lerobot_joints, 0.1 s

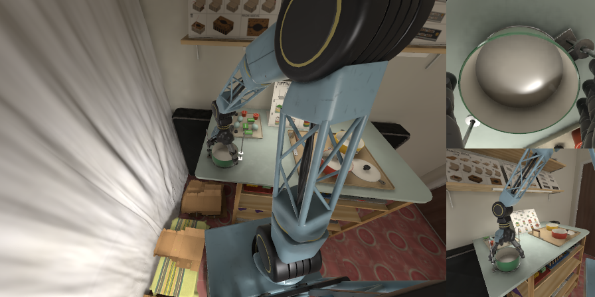R joints -1 14 11 125 -4 41 -18, 552 92 69, 1 0 -100, 84 54 1, 152, tips 0 -95 174, 30 93 177, 0 93 177, -30 93 177. Torso joints 471. Base. Camera 18 189 696, 66 -12 -74, -18 -98 0
{"j1.pos": -0.7, "j2.pos": 13.8, "j3.pos": 11.1, "j4.pos": 124.8, "j5.pos": -4.3, "j6.pos": 41.1, "j7.pos": -18.0, "grip.pos": 100, "thumb_x.pos": 0.0, "thumb_y.pos": -95.1, "thumb_z.pos": 174.2, "index_x.pos": 30.3, "index_y.pos": 92.9, "index_z.pos": 177.0, "middle_x.pos": 0.0, "middle_y.pos": 93.1, "middle_z.pos": 176.6, "ring_x.pos": -30.3, "ring_y.pos": 93.1, "ring_z.pos": 176.6, "t1.pos": 471.0, "forward.pos": 0.0, "left.pos": 0.0, "turn_left.pos": 0.0}

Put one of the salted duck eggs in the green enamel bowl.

{"j1.pos": -0.4, "j2.pos": 12.6, "j3.pos": 11.2, "j4.pos": 123.6, "j5.pos": -3.8, "j6.pos": 43.5, "j7.pos": -18.6, "grip.pos": 100, "thumb_x.pos": 0.0, "thumb_y.pos": -95.8, "thumb_z.pos": 174.4, "index_x.pos": 30.3, "index_y.pos": 92.9, "index_z.pos": 177.4, "middle_x.pos": 0.0, "middle_y.pos": 93.6, "middle_z.pos": 176.9, "ring_x.pos": -30.3, "ring_y.pos": 93.2, "ring_z.pos": 177.0, "t1.pos": 471.0, "forward.pos": -0.1, "left.pos": 0.0, "turn_left.pos": 0.0}
